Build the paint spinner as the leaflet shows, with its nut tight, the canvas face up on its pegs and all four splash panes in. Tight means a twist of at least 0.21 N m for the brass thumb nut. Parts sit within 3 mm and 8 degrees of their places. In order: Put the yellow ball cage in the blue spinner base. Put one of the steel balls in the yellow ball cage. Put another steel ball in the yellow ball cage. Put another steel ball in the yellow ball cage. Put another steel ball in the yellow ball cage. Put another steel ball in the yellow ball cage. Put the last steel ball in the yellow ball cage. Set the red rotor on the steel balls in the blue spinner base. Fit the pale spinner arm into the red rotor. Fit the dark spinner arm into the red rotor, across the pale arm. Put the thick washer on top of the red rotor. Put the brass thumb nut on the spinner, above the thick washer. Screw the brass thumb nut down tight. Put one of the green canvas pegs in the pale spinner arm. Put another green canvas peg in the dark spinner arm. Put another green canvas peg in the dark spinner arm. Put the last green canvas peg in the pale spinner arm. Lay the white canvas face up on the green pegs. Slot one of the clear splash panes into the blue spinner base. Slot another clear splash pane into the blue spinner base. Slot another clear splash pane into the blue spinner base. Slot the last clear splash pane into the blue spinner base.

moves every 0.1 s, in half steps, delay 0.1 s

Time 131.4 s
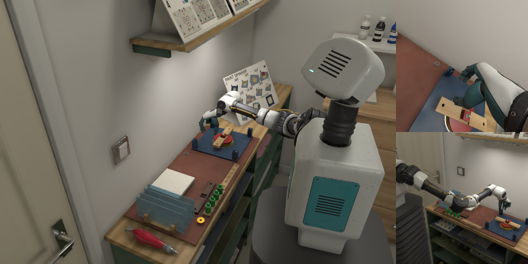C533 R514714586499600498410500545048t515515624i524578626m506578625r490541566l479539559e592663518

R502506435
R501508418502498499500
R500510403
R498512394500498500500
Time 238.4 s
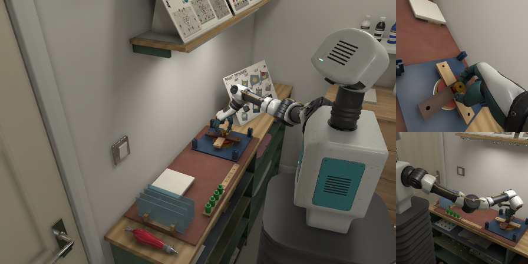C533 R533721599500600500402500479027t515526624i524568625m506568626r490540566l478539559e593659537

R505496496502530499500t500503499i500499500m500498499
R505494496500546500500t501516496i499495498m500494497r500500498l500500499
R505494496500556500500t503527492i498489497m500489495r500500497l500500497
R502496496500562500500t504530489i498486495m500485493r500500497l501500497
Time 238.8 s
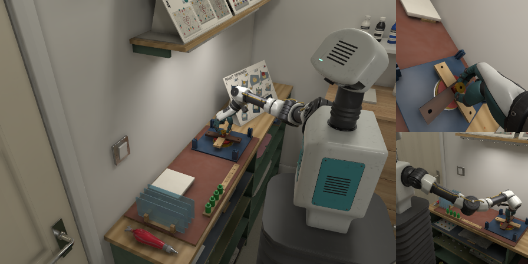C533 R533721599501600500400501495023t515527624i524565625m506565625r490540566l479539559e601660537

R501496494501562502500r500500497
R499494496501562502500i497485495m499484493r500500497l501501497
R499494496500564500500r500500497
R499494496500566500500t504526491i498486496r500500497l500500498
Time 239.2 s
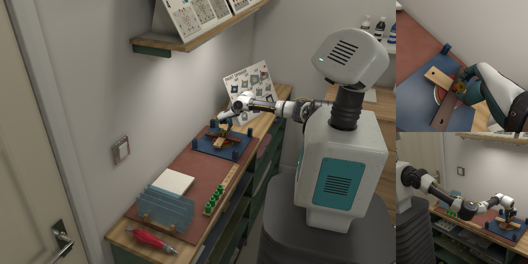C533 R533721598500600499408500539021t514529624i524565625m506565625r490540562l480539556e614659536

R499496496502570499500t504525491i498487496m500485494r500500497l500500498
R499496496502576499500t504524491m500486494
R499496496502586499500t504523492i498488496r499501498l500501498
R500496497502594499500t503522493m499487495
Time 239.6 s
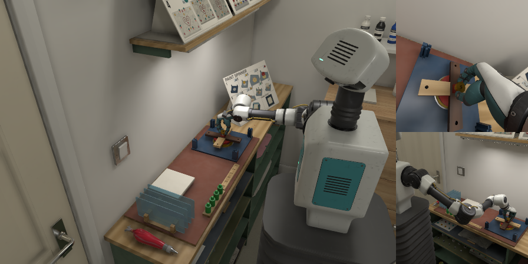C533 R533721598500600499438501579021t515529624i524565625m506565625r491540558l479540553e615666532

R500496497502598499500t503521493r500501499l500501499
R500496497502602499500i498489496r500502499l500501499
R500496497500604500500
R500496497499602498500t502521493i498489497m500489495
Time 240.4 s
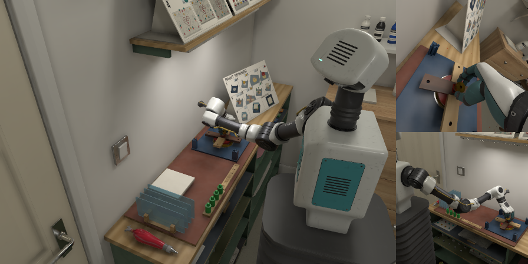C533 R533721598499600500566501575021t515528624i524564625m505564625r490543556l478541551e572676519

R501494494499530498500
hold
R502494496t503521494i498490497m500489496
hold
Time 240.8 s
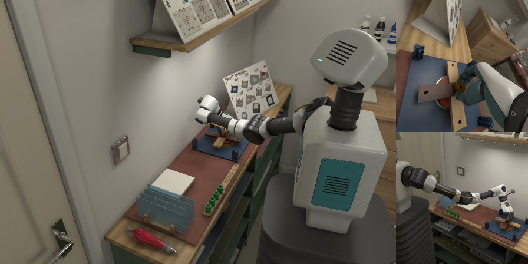C533 R533721598500600499583500556021t515528624i524564625m505564625r490543556l478541551e562669519

R502494496502498499500t502512497i499494498m500494498
R502496496502494499500t500501500i500499500m500499500
R502496496500484500500t500498500i500502500m500502500
R502496496500470500500t500496500i500503500m500503500
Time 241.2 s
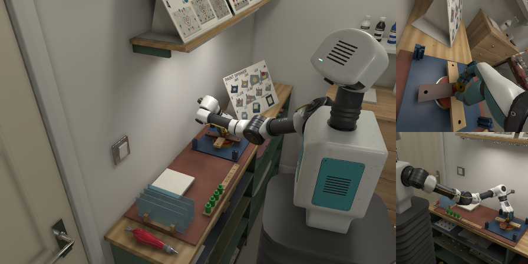C533 R533721598501600500581500558023t515528624i525565625m505565626r490543556l478541551e562670519

R502496496500450500500m500503499
R503496498501428502500
R503496498500412503500
R503496498498404501500r500499502l500499501
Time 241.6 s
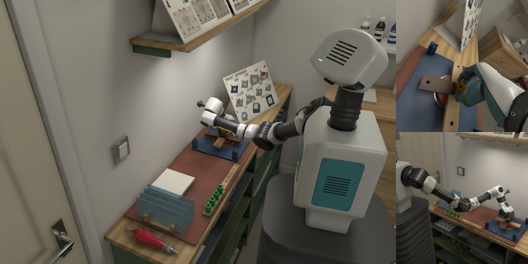C533 R533721598500600500557500582030t515524624i525568625m505568625r490543556l478541551e576678519

R500494497500400500500t500501500r500498504l500499503
R500496497501398502500i499501500m501500500l501498507
R500496497500398503500r500499506
R500496497498400501500
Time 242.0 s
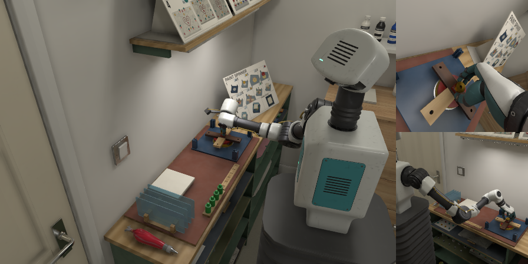C533 R533721598501600500488500599029t515524624i524568625m506569625r490541559l478540554e602677525

R499494498498404501500r500500504l500500502
R499494498500416503500
R500494500500430503500
R500494500500434503500
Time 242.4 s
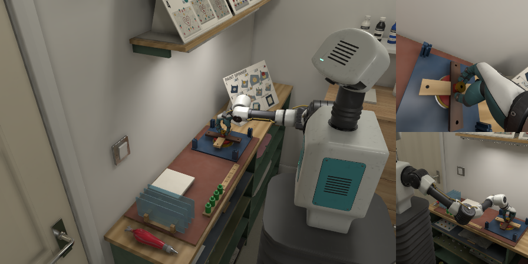C533 R533721598501600500428501570030t515525624i524569625m506569625r490541564l479539559e615664533

R500494500498438501500
R500494500500438500500
R502496499500440500500r500500501
R500496497501442502500l500500501
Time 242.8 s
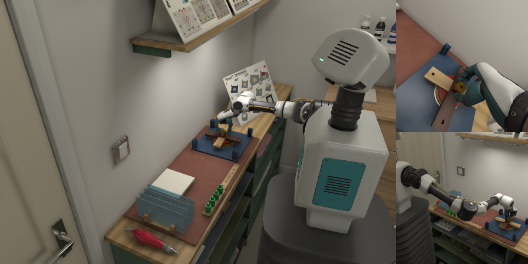C533 R533721598501600500405501530030t515525624i524569625m506569625r490541565l479539559e612659536

R499496496501446502500
R500496497500450500500
R500496497500450500500t500503500i500498500m500498500
R499496493500466500500t500505500i500495500m500496500
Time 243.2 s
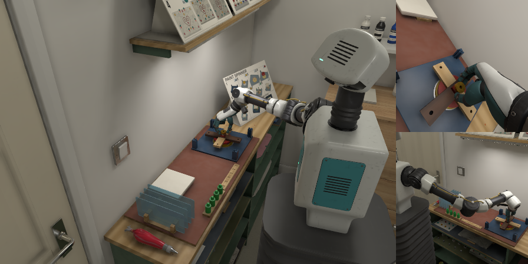C533 R533721599500600500400500491030t515525624i524569625m506569625r490541566l478539560e600660537

R498496491500490500500t500505500i500495500m500496500
R503496495502518499500t500501500i500495500m500496500
R505494496502536499500t501510498i500497499m500498499
R505496496502550499500t502522493i499492497m500493497r500500498l501500498
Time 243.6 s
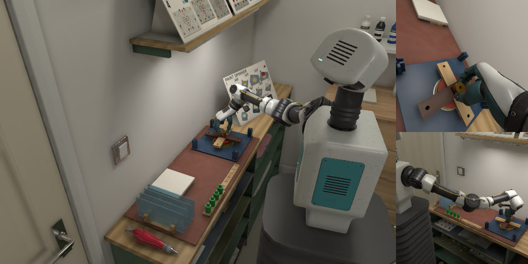C533 R533721599500600500402500482025t514525625i524565626m506565625r490541566l478539560e595660537

R502496496500558500500t504530489i498487495m499488494r500500497
R501494494500562500500t504527490l501500497
R499494496500564500500t505527490i497486495m499486494r500500497
R499494496501564502500r500500497l501500497
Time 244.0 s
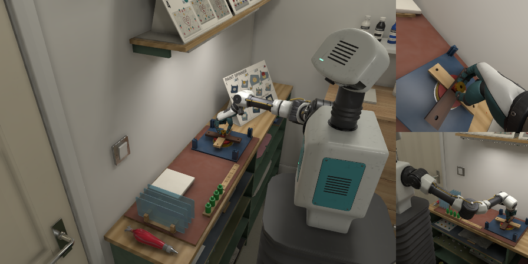C533 R533721598501600500402501521021t514529624i524565625m506565625r490541563l479539557e610659537

R499494496501564502500m500487495
R499494496500566500500t504526491i498486496r500500497l500500498
R499494496500574500500t504525491l500500498
R500494497500578500500i498487496r499501497
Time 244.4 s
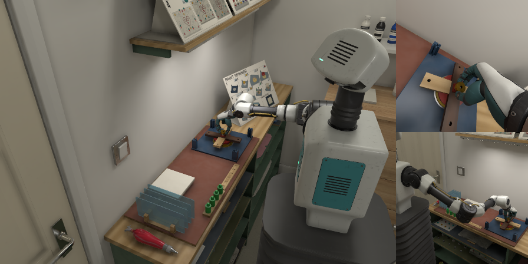C533 R533721598500600500423501563021t514529624i524565625m505565625r491540560l479539554e616662534

R500496497500588500500t504523492m500488495l500501498
R500496497502598499500
R500494497500602497500t504522493i498488496m500489496r500501499l500501499
R500496497499602498500l500501499
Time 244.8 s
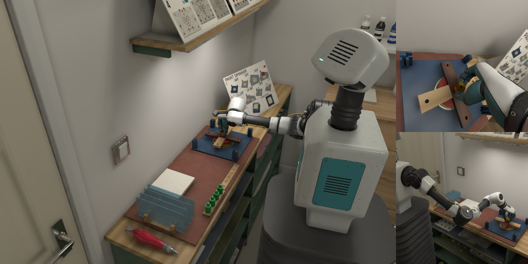C533 R533721598499600500474500597021t514529624i524565625m505565625r490541557l479540552e607674527

R500496497499602498500t503522493r500501499
R500494497500600497500t503522493m501491496r500501499l500501499
R499494496500592497500
R499494496500578497500
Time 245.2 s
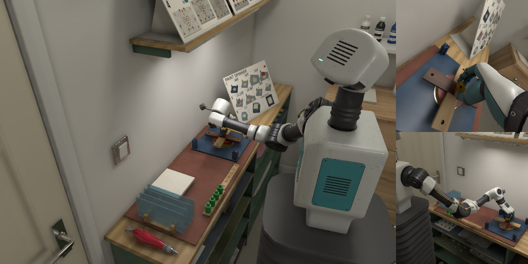C533 R533721598499600500546501589022t515528625i523564625m506564625r490542556l478541551e581679520

R502494496499568498500
R502494496499546498500
hold
R501494494499504498500
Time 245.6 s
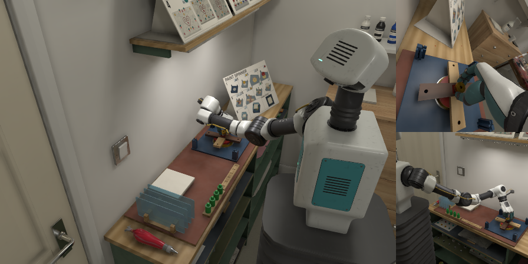C533 R533721599500600500582500558022t514528624i523564625m507565625r490543556l478542551e563670519

hold
hold
hold
hold
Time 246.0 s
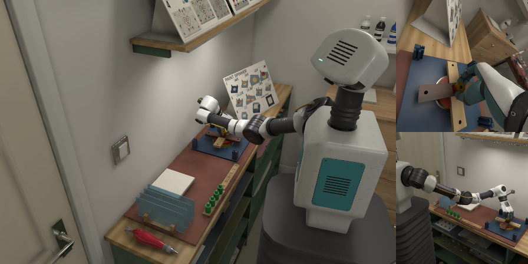C533 R533721598500600500583500556022t514528624i524565625m507565625r490543556l478542551e561669519

Rm499489496
R502492493t505523493
hold
R502492493
hold
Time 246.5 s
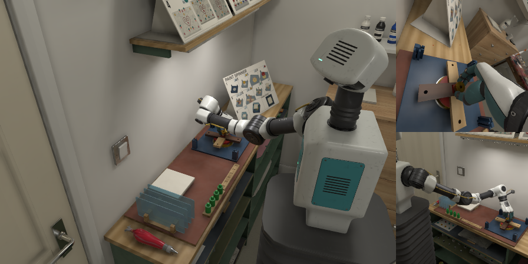C533 R533721598500600500583500557021t516529625i524565625m506565625r490543556l478542551e562669519

Rt501521493i498487496
Rt501515496i499491498m500492497
R503494495500496500500t500504499i500497499m500498499
R503494495500488500500t500499500i500501500m500501500
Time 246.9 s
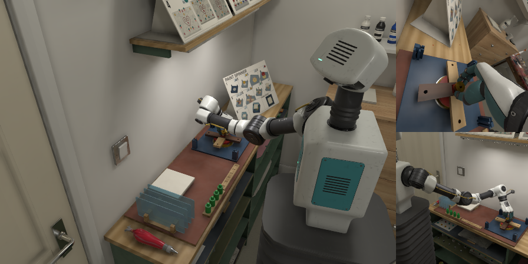C533 R533721598500600500582500557022t516529625i524566626m506565625r490543556l478542551e562670519

R502494496501474502500t500497500i499503500m500503500
R503494498501456502500t500497500i499503500m500503500
R503496498500432500500
R503496498500412500500t500499500i500500499
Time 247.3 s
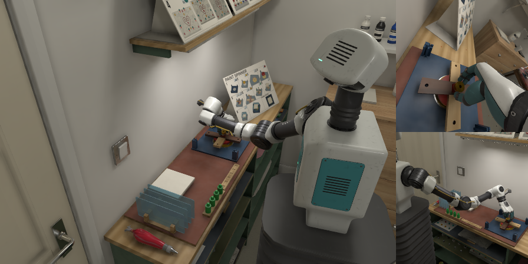C533 R533721598500600500566500575029t517526625i523570626m506569625r490543556l478542551e570675519

R503496498500402500500t499499500i500499500r500499502l500499502
R502496499498400501500r500500503l500499503
R500496497498400501500r500499503
R500496497500400503500t499500500
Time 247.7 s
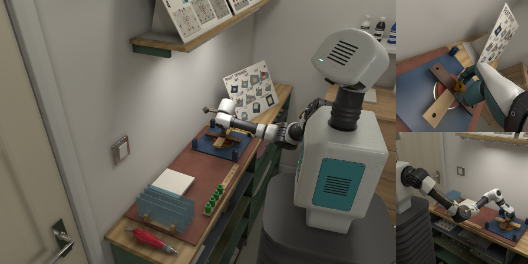C533 R533721598501600500502500600030t516525625i524570626m506569625r490542558l478541553e594680523

R500496497500398503500r500500502l500500502
R500496497498400501500r500500502
R500494497500416503500i500498500
R499494498500430503500r500500502l501500501
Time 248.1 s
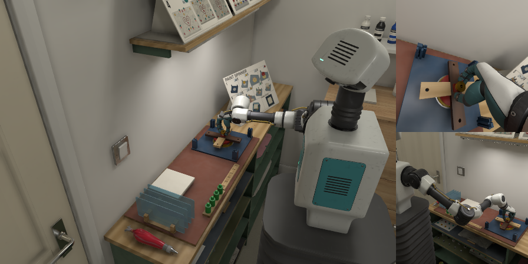C533 R533721598501600500435501576031t515525625i524570626m506570626r490542561l478541555e614667532

R499496498500436503500i500498499m501498499r500500502
R500496500498438501500i500499499
R503494500500438500500r500499501l500499501
R502494499500438500500m500498500
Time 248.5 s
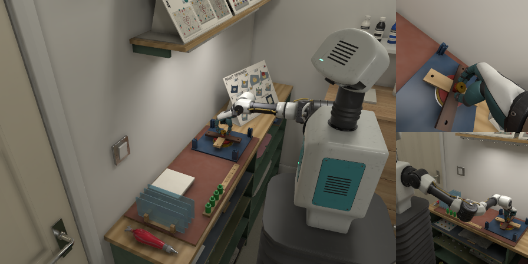C533 R533721598500600500408501539029t515525625i524568625m507569625r490541563l479541556e615659536

R500494497500440500500
R499496496500444500500i500500501
R500496497500448500500
R500496497500448500500t500502500i500499500m500499500r500500503l501499503
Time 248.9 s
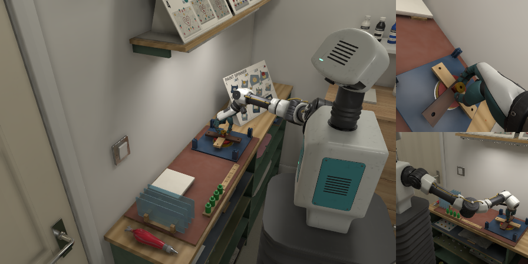C533 R533721598500600500400500498029t515525625i524569626m506568625r490541563l478540557e605660537

R501496494500462500500t500506500i500493500
R500496490500488500500m499500500
R503496495502514499500t500503499i500499500m500499500
R505496496502534499500t501516496i499496498m500494498r500500498l500501499
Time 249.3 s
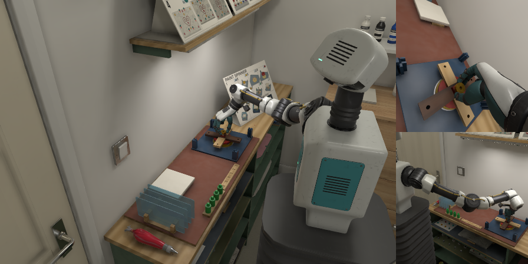C533 R533721598500600499402500479026t515526625i524564626m506568625r490541566l479539559e593659537

R505496496500550500500t503525491i498490496m500489496r500500497l500500497
R502496496501558502500t504527490i498487495m499487495l501500497
R499496496501562502500t503518494i499491497m499490496r500500497l501501497
R499494496500562500500t503518494i498490497r500500497l501501497
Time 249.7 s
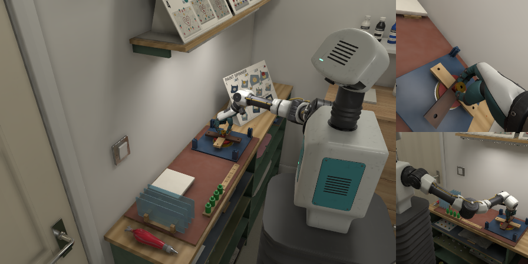C533 R533721598500600500401500515021t514530624i524565625m506567625r490540563l479539557e608659537

R499494496500562500500m500490496
R499494496500562500500t504521493i498489497m500488496r500500497l500500498
R499494496500564500500t504524491i498487496m500487495l500500498
R502496496500572500500t505527490i498485495m500485494r499501497
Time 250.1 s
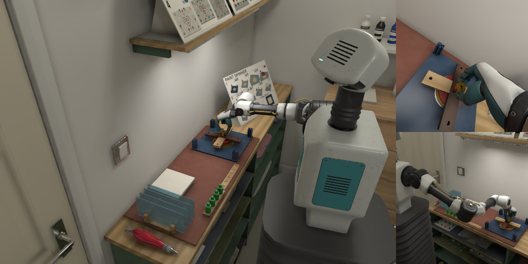C533 R533721598500600500417501556022t514530624i524565625m505567625r491540559l479540553e616659536

R502496496500578500500l500501498
R500496497500586500500
R500496497502594499500t504525490m500486494r500501499l500501499
R502494496500602497500
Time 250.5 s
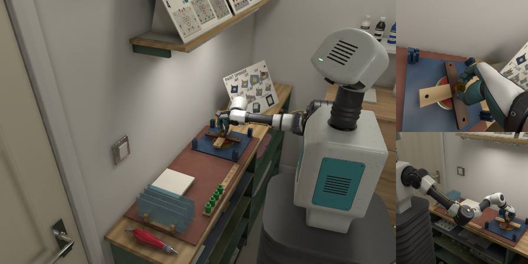C533 R533721598499600500461500592021t515530624i524565625m505566625r490541557l479541551e612669530

R502494496499604498500t503524491i497486495m500487495r500501499
R503496498499602498500
R503494498500604497500
R503494495500594497500t502521493i498488496m500491496r500501499l500501500
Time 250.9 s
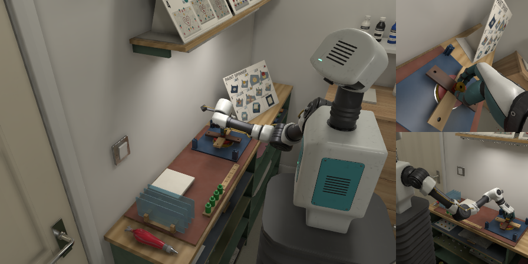C533 R533721598499600500534501594021t516529624i523565625m505565625r490542556l478541551e590680521

R502494493499580498500t501518494i499490497m500492497
R503494495499570498500t501521493i499488496m500491496
R503494495499550498500t501524492i498487496m500489496
R503494495499524498500t501525491i497487496
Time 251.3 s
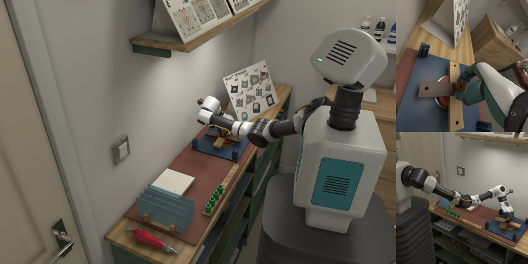C533 R533721598500600500580500561021t516529624i524565625m505565625r490543556l478542551e567673519

hold
R505494493500500500500m500488495
hold
hold
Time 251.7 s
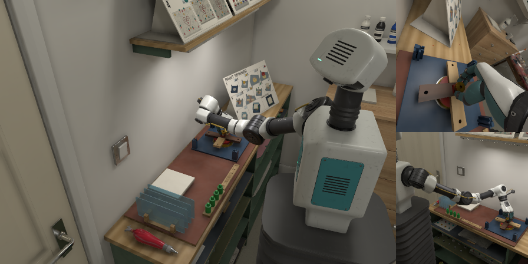C533 R533721598500600500583500556021t516529624i523565625m505565625r490543556l478542551e562669519

R503494495500500500500
hold
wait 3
R503494495500494500500t500514496i499492498m500494498
R503496495500488500500t500501500i500499500m500499500
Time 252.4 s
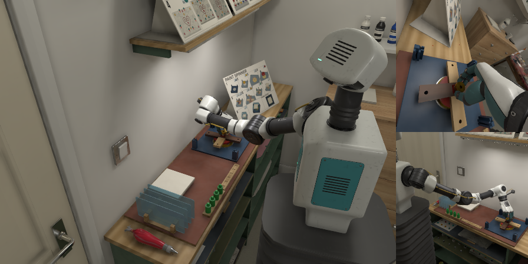C533 R533721598500600500583500556021t516529624i523565625m505565625r490543556l478542551e562669519

R503496495498474501500t500498500i500502500m500502500
R503496495498456501500t500497500i500503500m500503500
R503496498498434501500
R503496498500418500500m500501500
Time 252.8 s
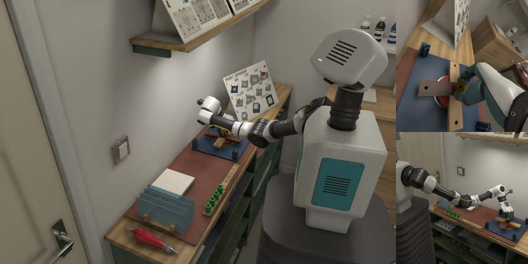C533 R533721598500600500572500570027t517526624i524568626m505568625r490543556l478542551e569675519

R502496499500406500500t499499500i500499500m500499500r500499501l500500501
R500498497498400501500r500498504l501498503
R499496496500398503500m501500500r500499503l500499502
R499496496500398503500t499500500l501497503
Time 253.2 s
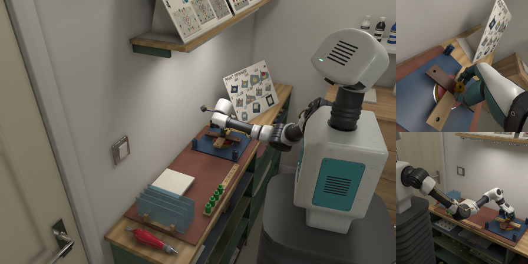C533 R533721598501600500515500599028t516525624i524568626m505568625r490542557l478541552e592680522

R499496496498396501500r500500502l501498503
R499494496498400501500
R499494496500412503500r500500502
R499494498500422503500r500500502l500501501
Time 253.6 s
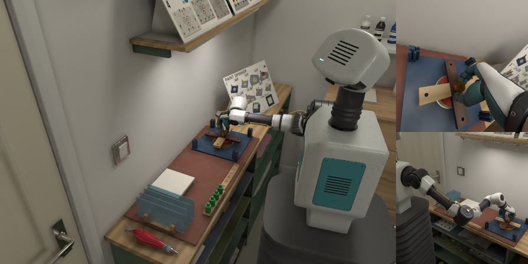C533 R533721598502600500445501584029t515525624i524569626m506569625r490541561l479539556e613668531

R499494498500432503500
R499494498500436503500l500501501
R502496499498438501500r500499501l500500501
R502496499500440500500
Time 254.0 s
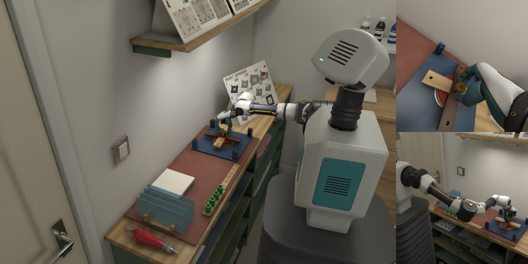C533 R533721598500600500410500545029t515525624i524568626m506569625r490541562l479540557e615659536

R500494497500442500500
R499496496500444500500
R499496496500448500500
R500496497500448500500
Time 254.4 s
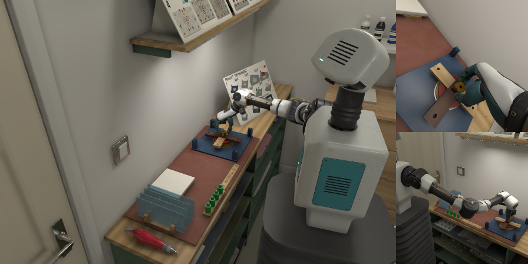C533 R533721598501600500400501504029t515525624i524568626m506569625r490540563l478539558e606660537

R499496496500460500500t500505500i500494500m500495500r500500503l500500502
R498496491500482500500
R502494493502508499500t499500500i500495500m500495500
R505496496502532499500t500507498i499497499m500499499
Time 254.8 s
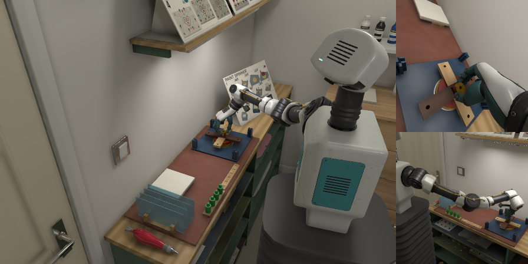C533 R533721598500600499403500477025t515525625i524565626m506565625r490540566l478539559e592659537

R505496496500548500500t502519495i499493497m500494497r500500498l501500498
R505496496500556500500t504529491i498488496m499489495r500500497
R502496496501562502500t505529489i498486495m499486494r500500497l501500497
R500496497501564502500t505527490i497485495m499485494r500500497
